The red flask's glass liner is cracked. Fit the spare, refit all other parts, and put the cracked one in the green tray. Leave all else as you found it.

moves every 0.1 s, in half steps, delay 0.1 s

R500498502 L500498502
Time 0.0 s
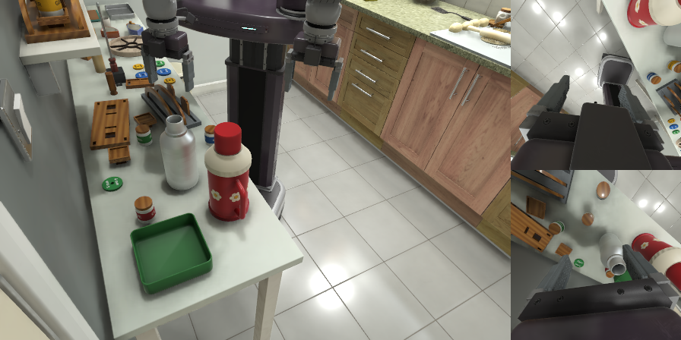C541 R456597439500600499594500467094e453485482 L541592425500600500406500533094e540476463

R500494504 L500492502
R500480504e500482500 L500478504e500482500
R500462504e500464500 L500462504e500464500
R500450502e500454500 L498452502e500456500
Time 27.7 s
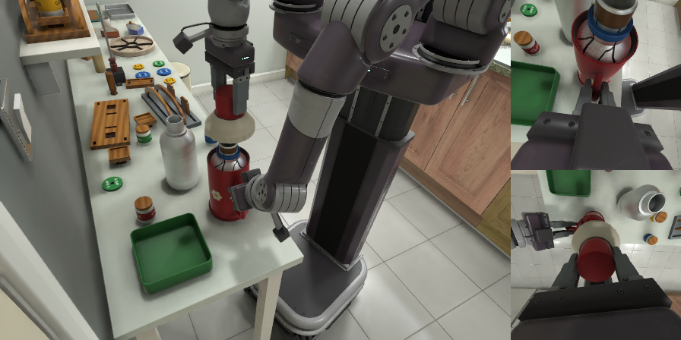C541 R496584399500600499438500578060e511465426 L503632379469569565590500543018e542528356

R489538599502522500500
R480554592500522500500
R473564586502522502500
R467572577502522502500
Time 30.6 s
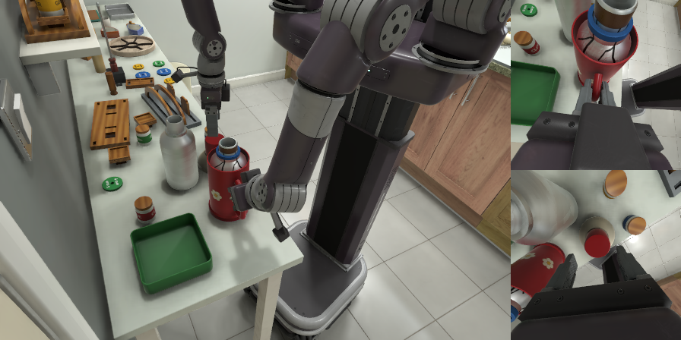C541 R481625436499600500497500600074e477498434 L503632379469569565590500543018e542528356

R524416432500500498484
R527430420e567434461
R528440412
R530454407500500500500
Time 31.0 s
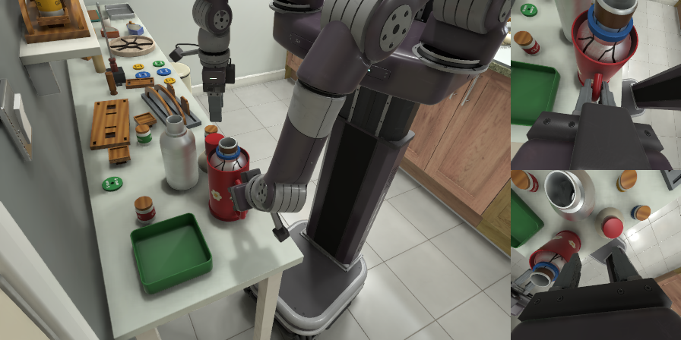C541 R486607422500600500497500600058e492480427 L503632379469569565590500544018e542528356

R533466401
R531484401
R530508411
R520536444
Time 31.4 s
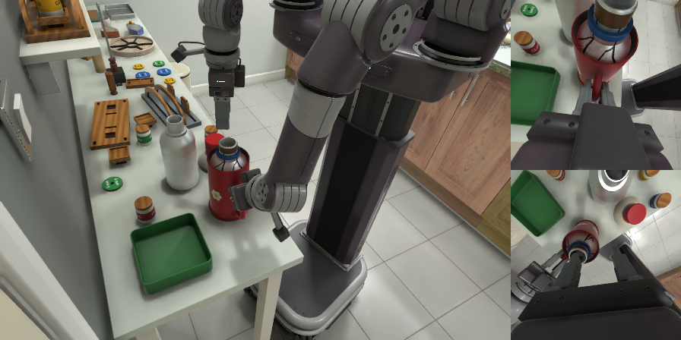C541 R493600399499600500497500600058e505477416 L503632379469569565590500544018e542528356

R511554475
R505550494
R502536500
R502518502
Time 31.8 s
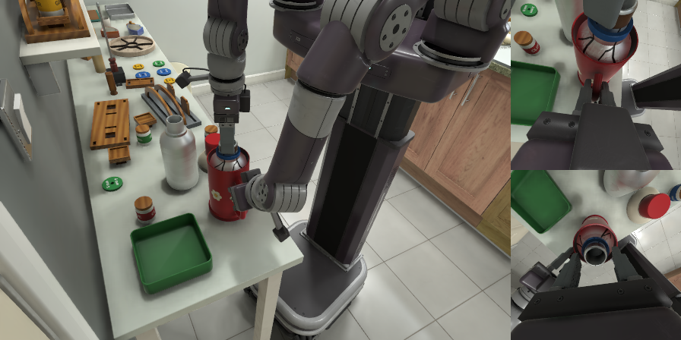C541 R495610394500600500497500600058e504486409 L503632379469569565590500544018e542528356

hold
hold
R502498502500500500478
hold
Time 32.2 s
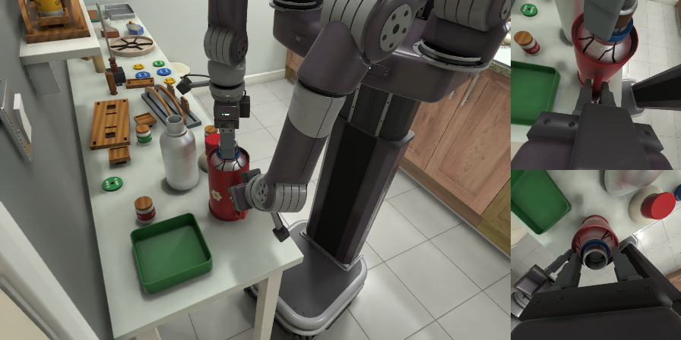C541 R495611394500600500497500600058e503487409 L503632379469569565590500544018e542528356

hold
hold
hold
R502498500500500500492
hold
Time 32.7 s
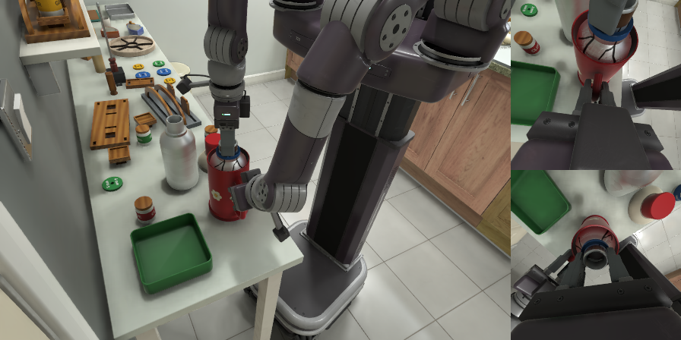C541 R495611394500600500497500600042e503487409 L503632379469569565590500544018e542528356

hold
hold
R502476502
R502450502
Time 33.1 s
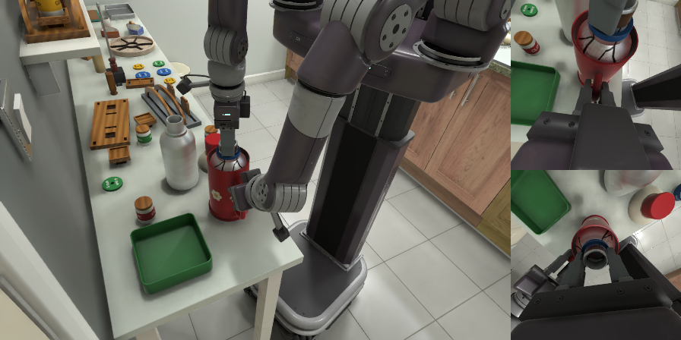C541 R495611394500600500497500600042e503487409 L503632379469569565590500544018e542528356

R500424500500498500500
R500406500500496500500
R500400500
R500400500498498502500
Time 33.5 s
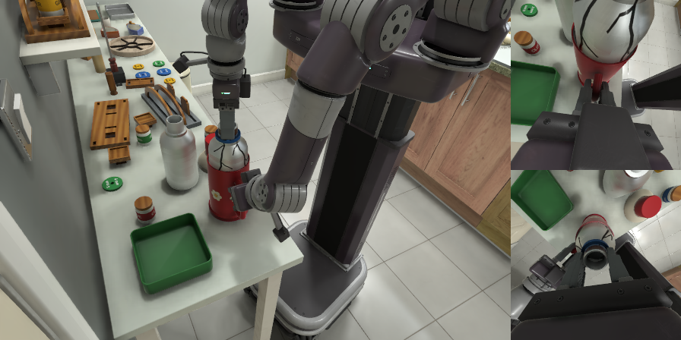C541 R495597394500600501496499600042e507475416 L503632379469569565590500544018e542528356

R500402500498496502500
R500402500
R500406500500496500500
R494414495
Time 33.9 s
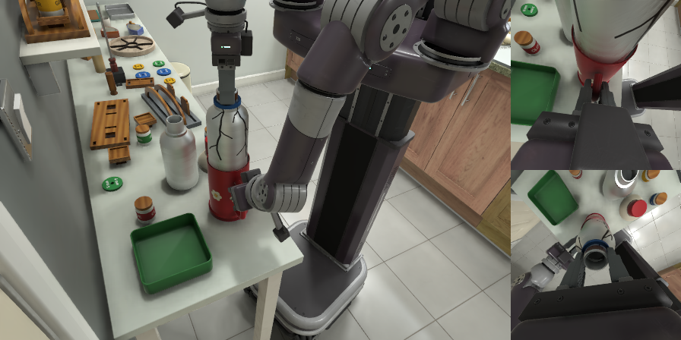C541 R495576394500600500494500600042e514461429 L503632379469569565590500544018e542528356

R472438483498496500500
R445462468
R429490450498498502500
R425510435500498502500
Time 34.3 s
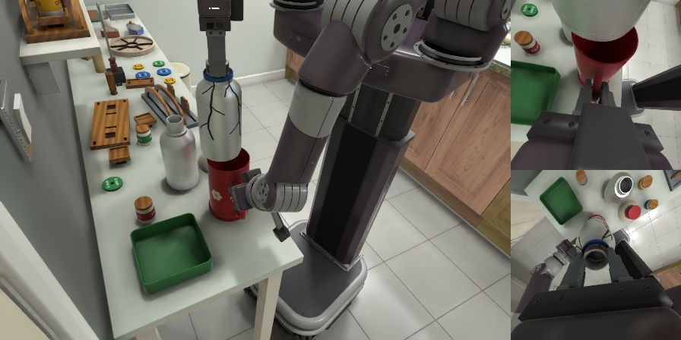C541 R489563391501600500491500600042e514458433 L503632379468569565590500544018e542528356

R429526428500496502500
R440538425498496502500
R452548422
R462558423498498502500
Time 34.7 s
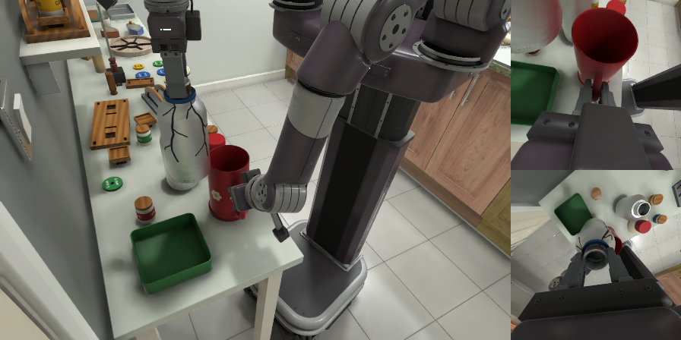C541 R474568376501600501488499599042e504468421 L502632379469569565590500544018e542528356

R472568427498496502500
R479578433498496502500
R490586449498496502500
R496590465
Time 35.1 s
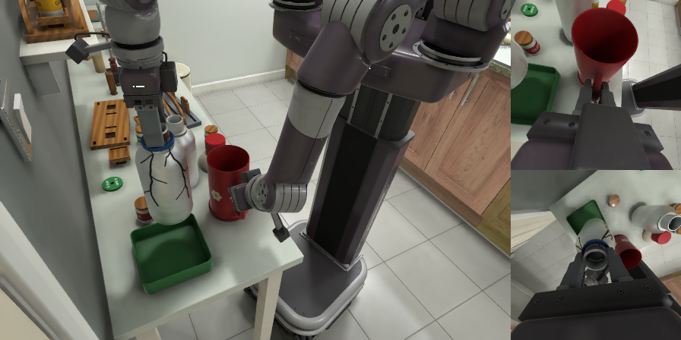C541 R467582360500600501486500599042e497485407 L503632379469569565590500544018e542527356

R500584482498498500500
R503574494500496500500
R504566500
R504560502500496500500
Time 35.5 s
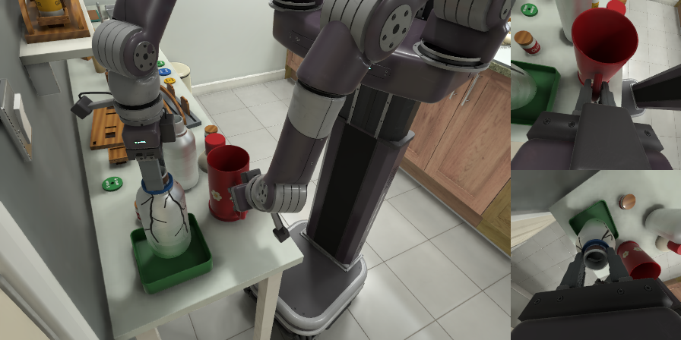C541 R465601354500600500484500599042e494500401 L503632379469569565590500544018e542527356

R504542502
R504524502
R502508502
hold
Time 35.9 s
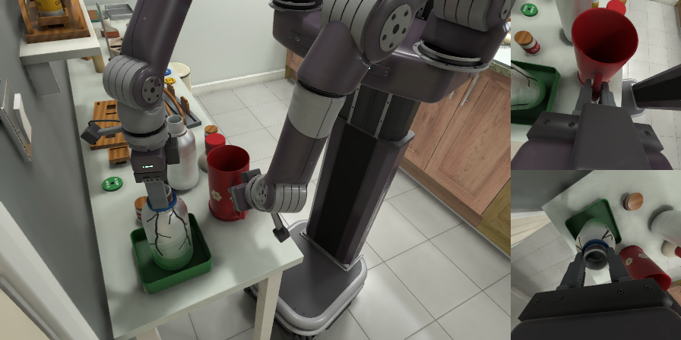C541 R466611354500600500482500598042e493508399 L503632379469569565590500544018e542527356

hold
hold
R500496502
hold
hold
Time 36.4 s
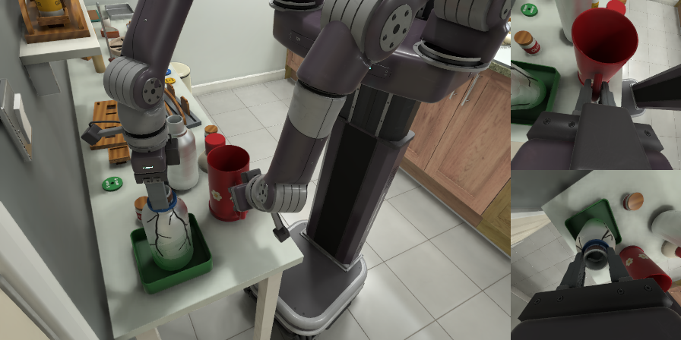C541 R466611354500600500482500598042e493508399 L503632379469569565590500544018e542528356

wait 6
R502498502500500500526
hold
hold
hold
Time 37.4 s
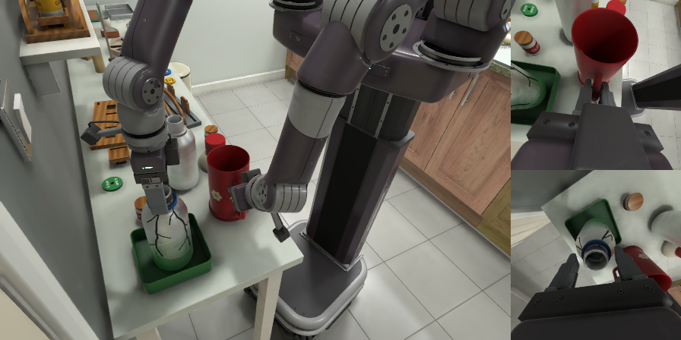C541 R466611354500600500482500598068e493508399 L503632379469569565590500544018e542528356

R502504502
R504516504
R504520504
R502514502
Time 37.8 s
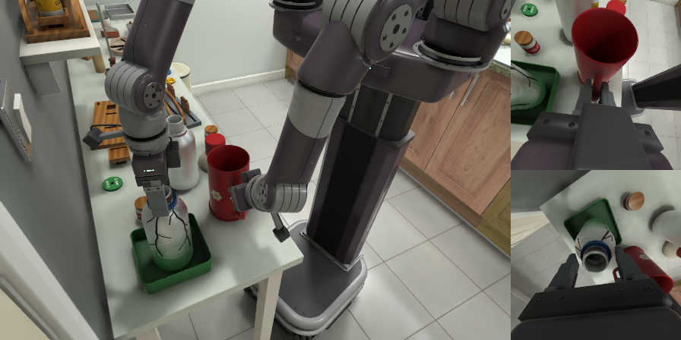C541 R466614355500600500482500598068e493509398 L503632379469569565590500544018e542528356

hold
hold
R502498504500498502482
hold
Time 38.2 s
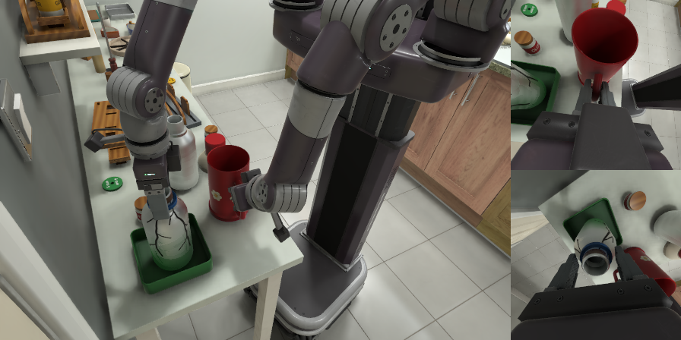C541 R466615354500600500482500598063e493511398 L503632379469569565590500544018e542528356

R502498502500500500500
hold
R500498502498500500493
R502498502498500500504
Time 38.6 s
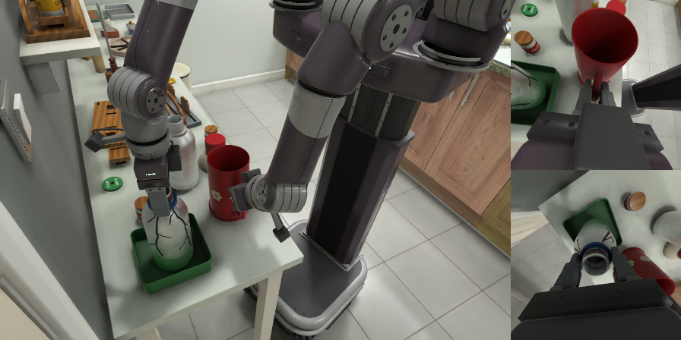C541 R466615354500600500481500598055e493510398 L503632379469569565590500544018e542528356

R502498502500500500500
hold
hold
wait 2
R502478502
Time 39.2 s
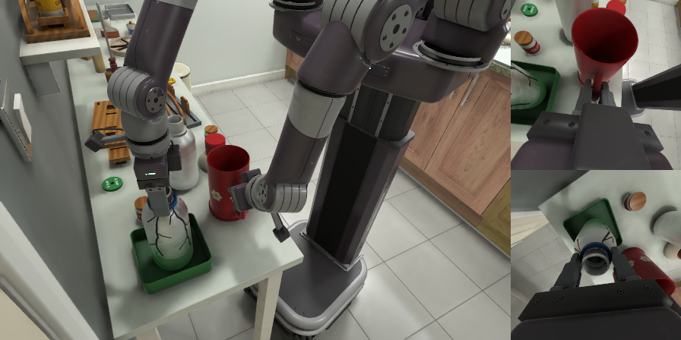C541 R466615355500600500481500598055e493510398 L503632379469569565590500544018e542528356

R502456502
R502442502500502500500
R501440508
R499442532
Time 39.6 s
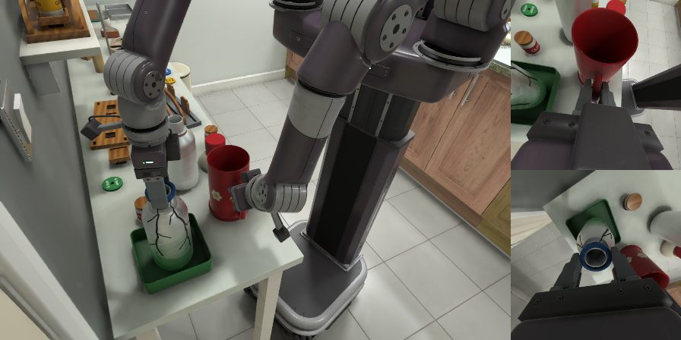C541 R466606355500600499482501598055e494502400 L503632379469569565590500544018e542528356

R496450558
R493462584500502500500
R493472602
R492482610
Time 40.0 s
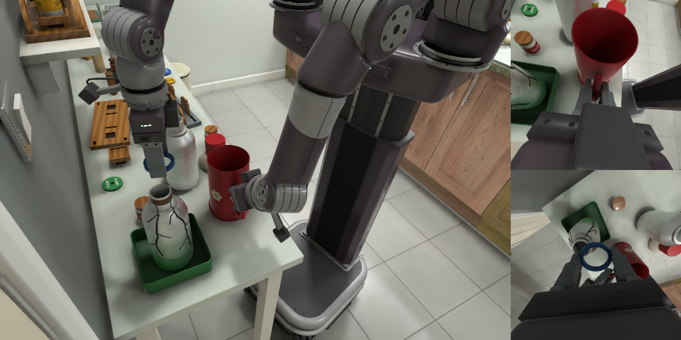C541 R465597365500600499483501599055e494491407 L503632379469569565590500544018e542528356

R492488612
R492494612502502498500
R492500610
R492506610
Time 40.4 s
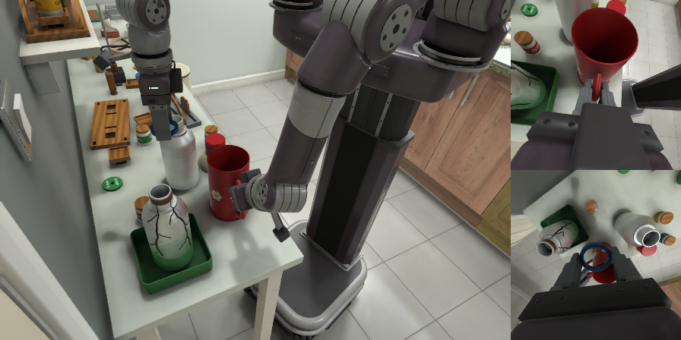C541 R463594388500600499484501599055e491481419 L503632379469569565590500544018e542528356

R492512608
R495526600502502500500
R497536586
R498540554
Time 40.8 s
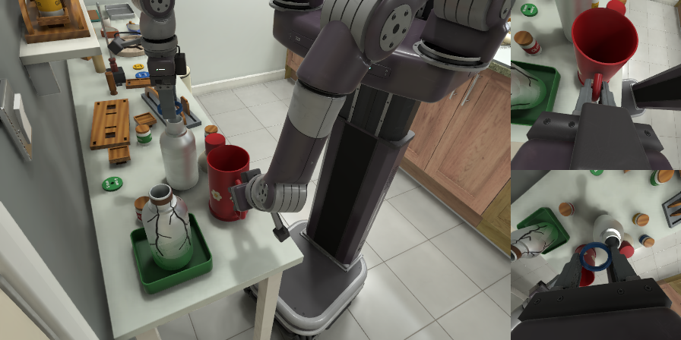C541 R461598411500600499485501599055e486478430 L503632379469569565590500544018e542528356

R500536522
R501524506
R502510502
hold
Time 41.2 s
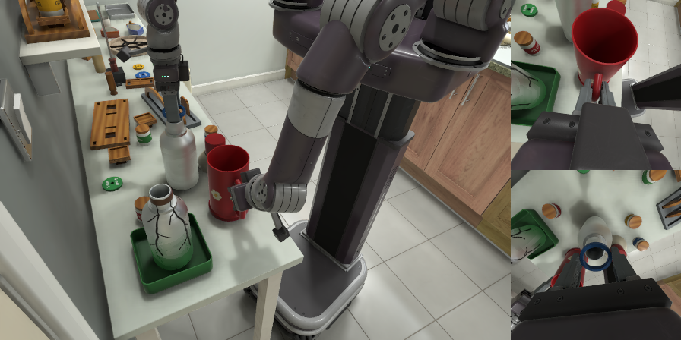C541 R460605418500600500485500599055e482483431 L502632379469569565590500544018e542528356

hold
R502498500
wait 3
R502500500
R502502498
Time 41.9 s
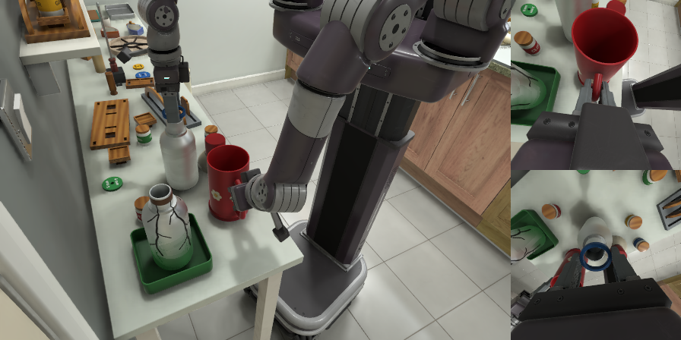C541 R460606418500600500485500599055e482483431 L502632379469569565590500544018e542528356

R500504498
R500504498
R500506498
R502508498
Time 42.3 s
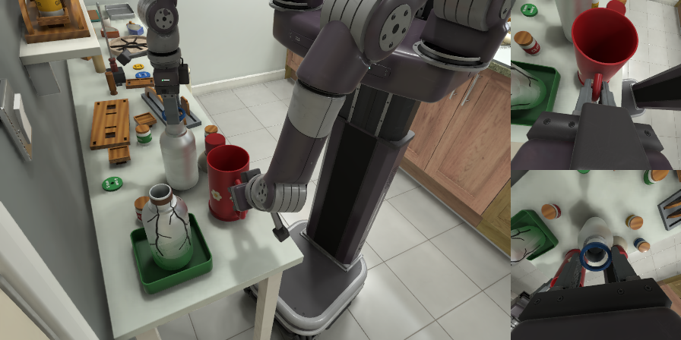C541 R460607417500600500485500599055e481484431 L502632379469569565590500544018e542528356

R502508500
R502508502
R502510502
R502510500
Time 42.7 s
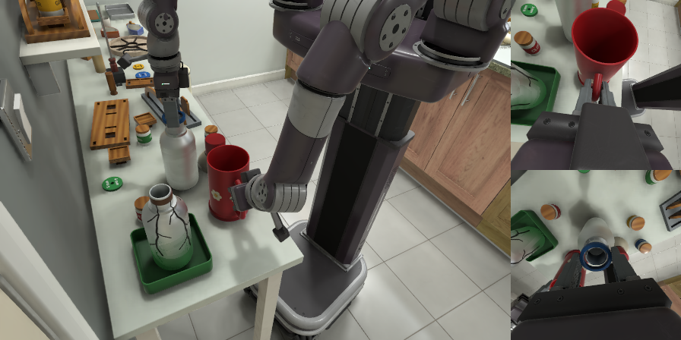C541 R460609417500600500485500599055e480486430 L502632379469569565590500544018e542528356

R502494500
hold
hold
hold
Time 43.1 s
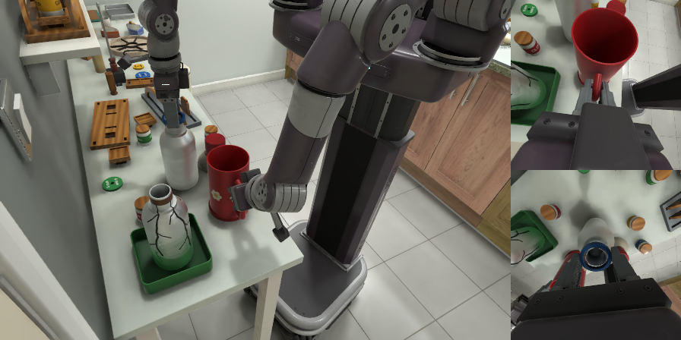C541 R460609417500600500485500599055e480486430 L502632379469569565590500544018e542528356

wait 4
R504500502
R504504502
R502508502
R502510500
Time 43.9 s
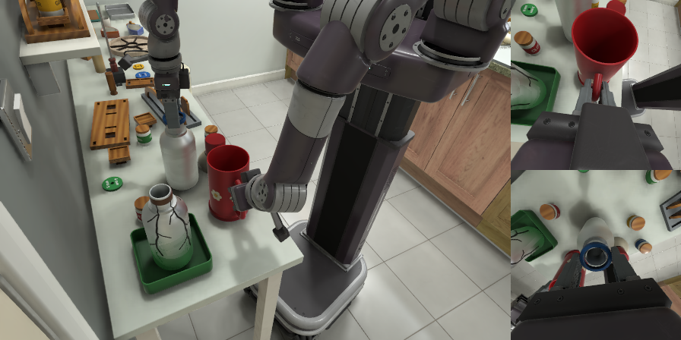C541 R460609417500600500485500599055e480487430 L502632379469569565590500544018e542528356

R502510500
R502510500
R502510502
R502508502
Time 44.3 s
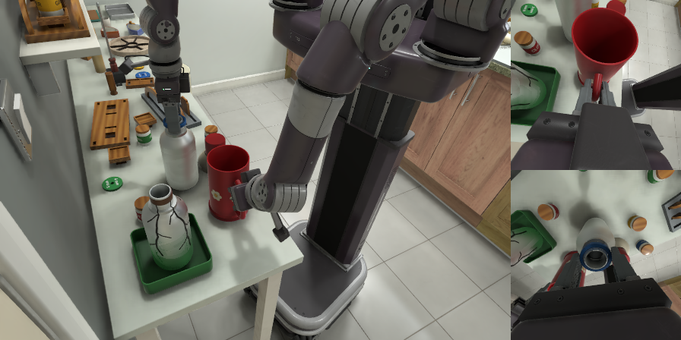C541 R460612417500600500485500599055e479489429 L502632379469569565590500544018e542528356

R502508500
R502510500
R502510500
R502510500
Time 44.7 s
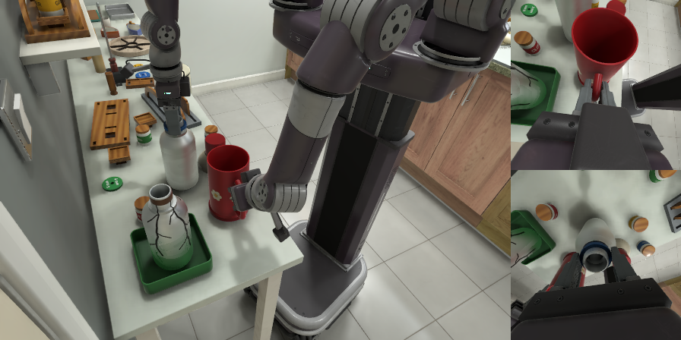C541 R460614417500600500485500599055e478491429 L502632379469569565590500544018e542528356

R502508500
hold
R502498500
hold
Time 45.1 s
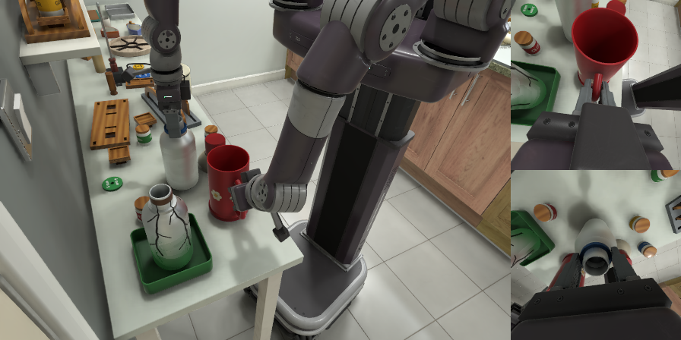C541 R460616417500600500485500599055e478493428 L503632379469569565590500544018e542528356

hold
hold
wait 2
R504498502500500500510
R504498502500500500507
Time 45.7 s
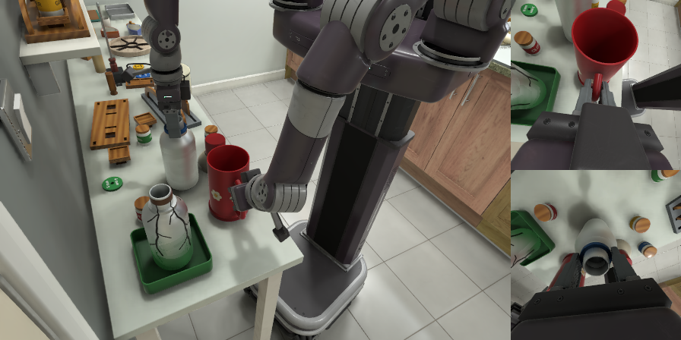C541 R460616417500600500485500599056e478493428 L502632379469569565590500544018e542528356

hold
R502488502
R504478502
R504478502
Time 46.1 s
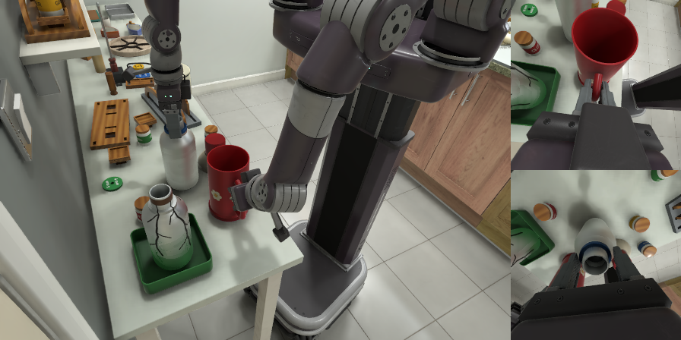C541 R460615417500600500485500599062e478491429 L502632379469569565590500544018e542528356

hold
hold
R500498500500500500473
hold
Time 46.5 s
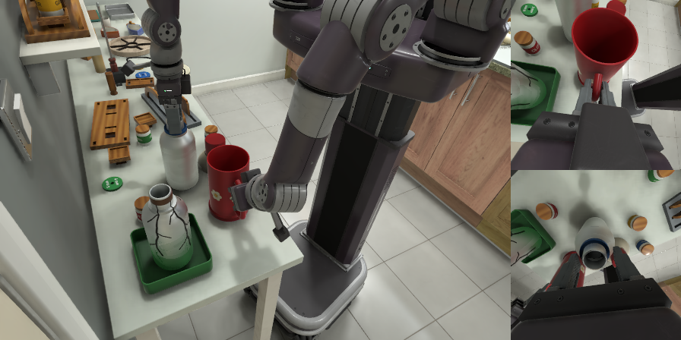C541 R460613418500600500485500599062e479490429 L503632379469569565590500544018e542528356

hold
hold
hold
R502498500500500500493
hold
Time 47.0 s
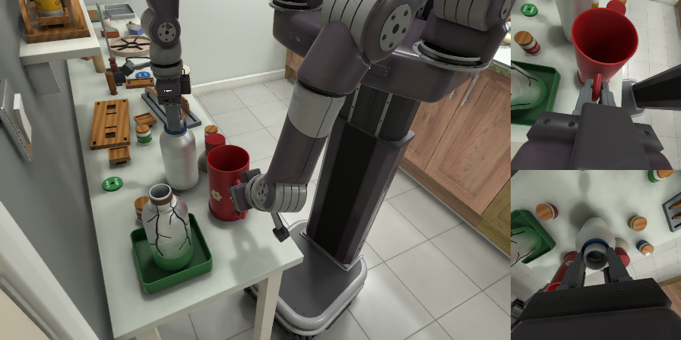C541 R460613417500600500485500599041e479490429 L502632379469569565590500544018e542528356

hold
R502476502
R502452502498500502500
R504426498498498502500
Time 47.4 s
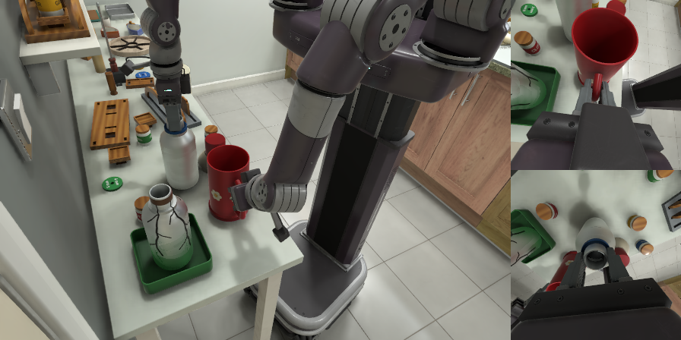C541 R460611418500600500485500599041e479488430 L502632379469569565590500544018e542528356

R508408497500496500500
R513398493
R517398490500498500500
R526400483500498500500
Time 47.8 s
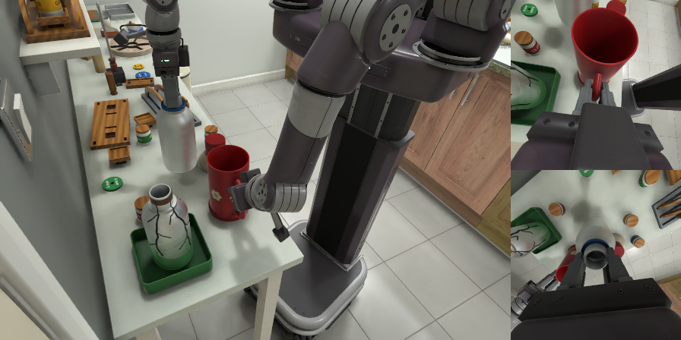C541 R461593417500600500483500599041e488474434 L502632379469569565590500544018e542528356

R535406478500496500500
R545412471
R554418466500498500500
R563430459500496500500
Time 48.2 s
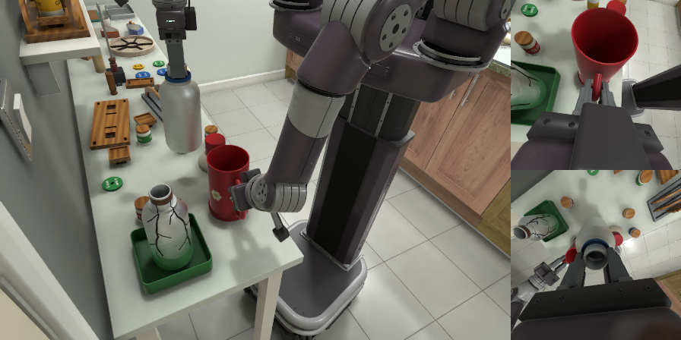C541 R469573412500600500481500598041e502461439 L502632379469569565590500544018e542528356

R572444451
R578462446
R582480447500498500500
R576506452500496500500
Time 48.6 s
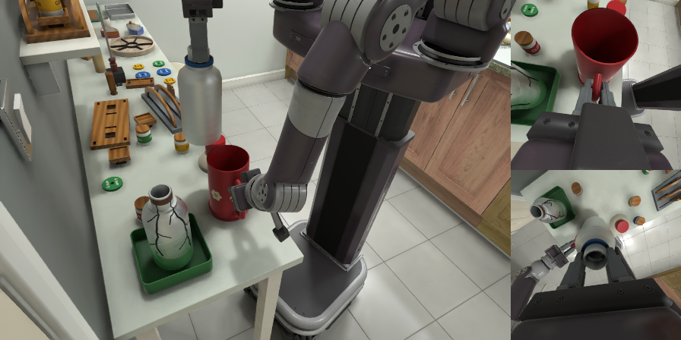C541 R483562402499600500480500598041e514455441 L502632379468569565590500544018e542528356

R563528461
R537536476498498498500
R515530492
R504518500500498500500
